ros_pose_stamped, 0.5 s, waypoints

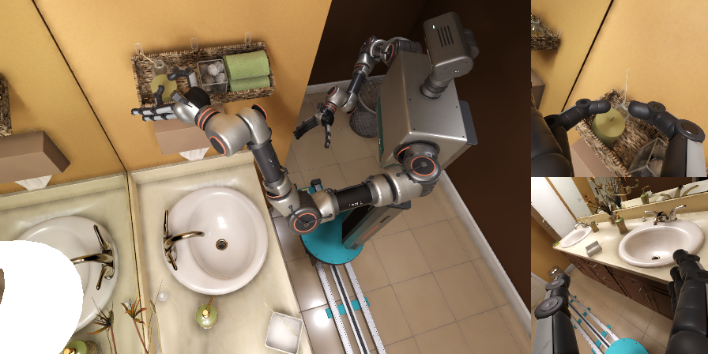R 336 -61 1119, 38 88 -28, 83 -46 -32, 126, tips 0 -75 145, 23 74 147, 0 74 147, -23 74 147. L 815 220 1640, 80 -59 -1, -52 -72 46, 20, tips 0 20 129, 23 -102 129, 0 -18 130, -23 -102 129. Base. Camera 555 798 2271, -3 -49 -87, -99 -11 10
right_pose: {position: {x: 0.3364, y: -0.0609, z: 1.1186}, orientation: {x: -0.732, y: -0.320, z: -0.440, w: 0.409}}
right_gripper: {position: 0.1261}
right_thumb: {thumb_x: 0.0000, thumb_y: -0.0753, thumb_z: 0.1451}
right_index: {index_x: 0.0230, index_y: 0.0737, index_z: 0.1467}
right_middle: {middle_x: 0.0000, middle_y: 0.0737, middle_z: 0.1467}
right_ring: {ring_x: -0.0230, ring_y: 0.0737, ring_z: 0.1467}
left_pose: {position: {x: 0.8148, y: 0.2195, z: 1.6395}, orientation: {x: 0.709, y: -0.056, z: 0.597, w: 0.371}}
left_gripper: {position: 0.0196}
left_thumb: {thumb_x: 0.0000, thumb_y: 0.0195, thumb_z: 0.1286}
left_index: {index_x: 0.0230, index_y: -0.1021, index_z: 0.1292}
left_middle: {middle_x: 0.0000, middle_y: -0.0178, middle_z: 0.1303}
left_ring: {ring_x: -0.0230, ring_y: -0.1025, ring_z: 0.1293}
base: {forward: 0.0000, left: 0.0000, turn_left: 0.000}

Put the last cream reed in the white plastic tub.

right_pose: {position: {x: 0.3366, y: -0.0610, z: 1.1186}, orientation: {x: -0.732, y: -0.321, z: -0.440, w: 0.410}}
right_index: {index_x: 0.0230, index_y: 0.0736, index_z: 0.1468}
right_middle: {middle_x: 0.0000, middle_y: 0.0736, middle_z: 0.1468}
right_ring: {ring_x: -0.0230, ring_y: 0.0736, ring_z: 0.1468}
left_pose: {position: {x: 0.8518, y: 0.1737, z: 1.6435}, orientation: {x: 0.680, y: -0.045, z: 0.614, w: 0.398}}
left_gripper: {position: 0.0192}
left_thumb: {thumb_x: 0.0000, thumb_y: 0.0194, thumb_z: 0.1286}
left_index: {index_x: 0.0230, index_y: -0.1018, index_z: 0.1294}
left_middle: {middle_x: 0.0000, middle_y: -0.0179, middle_z: 0.1302}
left_ring: {ring_x: -0.0230, ring_y: -0.1026, ring_z: 0.1292}
base: {forward: 0.0000, left: 0.0001, turn_left: 0.000}
